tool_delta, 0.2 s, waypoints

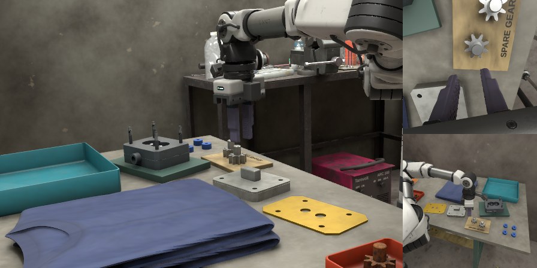R 71 247 1078, 0 100 0, 72 0 70, 29. Base. Camera 328, -1 22 98, 100 6 0

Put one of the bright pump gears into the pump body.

R528515500500501500500 B500500500
